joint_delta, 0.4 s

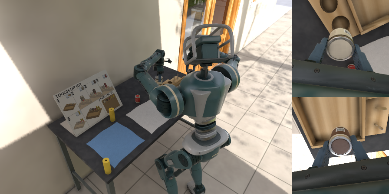R joints 76 61 -68 100 -95 101 -73, 460 -324 148, 0 0 -100, 94 35 0, 44. L joints 94 -1 -93 61 95 -89 127, 517 -54 141, 0 0 -100, -91 42 0, 55. Torso joints 377. Base. Camera -629 754 1014, 68 -41 -60, -52 -85 -1

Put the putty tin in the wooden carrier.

R501495501507503502513490 L483486470496501539521490 B500500500
